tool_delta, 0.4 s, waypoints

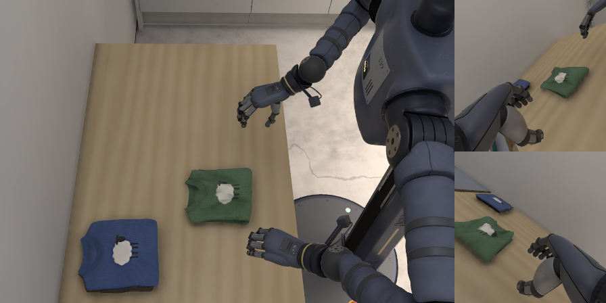R 134 1205 874, -23 96 -19, -95 -26 -17, 60, tips 15 9 124, 21 84 125, 4 85 125, -13 85 122, -28 87 109. L 154 1175 482, -18 96 20, 86 26 -44, 60, tips 15 -9 124, 21 -84 125, 4 -84 125, -13 -84 121, -27 -87 109. Base. Camera 1327, 4 84 54, 100 -4 0

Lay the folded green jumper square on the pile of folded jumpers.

R505503502500500498500t500500500i500500500m500500500r500500500l500501500 L508492503500501504499t500500500i500500500m500500500r500500500 B505500527
